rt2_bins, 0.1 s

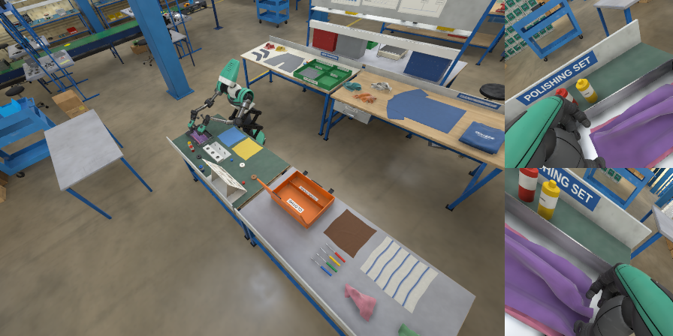R 665 -142 30, 0 11 -99, 100 1 0, 21, tips 15 22 125, 15 72 126, 6 44 74, -10 40 66, -21 39 60. L 664 69 106, 2 -17 -98, -100 7 -4, 30, tips 15 -15 124, 15 -78 125, 6 -43 75, -10 -40 66, -21 -39 59. Base. Camera 1342 1902 1656, -36 -52 -78, -72 68 -12

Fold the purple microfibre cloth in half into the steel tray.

0 128 128 127 128 128 128 198 128 128 128 128 128 128 128 128 128 128 128 128 128 128 128 128 128 128 128 128 128 173 128 128 128 128 128 128 128 128 128 128 128 128 128 128 128 128 128 128
